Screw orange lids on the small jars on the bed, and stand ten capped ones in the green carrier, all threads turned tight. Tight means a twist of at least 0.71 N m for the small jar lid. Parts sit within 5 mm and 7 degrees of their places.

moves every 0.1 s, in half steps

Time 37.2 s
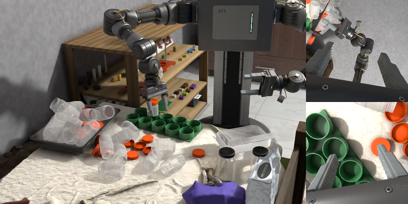C525 R499693629516596478417501444067e452602687 L588658622400500494502404471075e716638639

R516498400494538496500
R518498399493538495500
R516498400493540495500
R516498400493540495500e550506439
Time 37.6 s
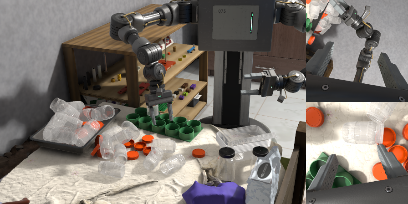C525 R503693608512595471405503470067e461605674 L588658622400500494502404471075e716638639

R516498400493540495500
R516500400494538492500
R514510405493538490500
R512522413491538491500
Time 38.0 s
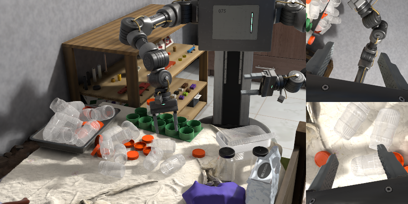C525 R507693587508593464400508497067e473608662 L588658622400500494502404471075e716638639

R507536431492536493500
R504544446492532493500
R501540466495532491500
R499530480497538486500
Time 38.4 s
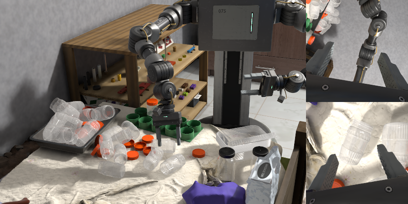C525 R508701575504591459403514521067e482616657 L588659622400500494502404471075e716638639

R500516491498550479500
R499506498500562473500
R498500501502562472500
R498500501502552474500
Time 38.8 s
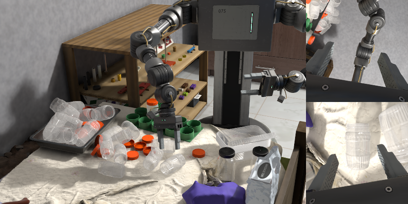C525 R508704574503590457423530557067e483621657 L588658622400500494502404471075e716638639

R498500501501532484500
hold
hold
hold
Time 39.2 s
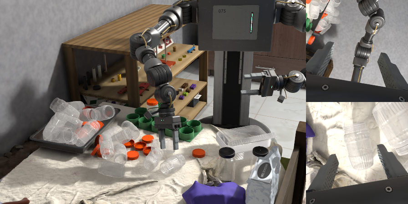C525 R508704574504590457435535567067e482623658 L588658622400500494502404471075e716638639

R501506497
R501516493
R502530486
R502542481
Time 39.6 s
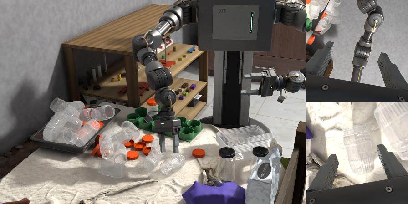C525 R508708572504590457434534567067e484625657 L588658622400500494502404471075e716638639

R502550477499500503500
R501550475
R501544479
R501534484
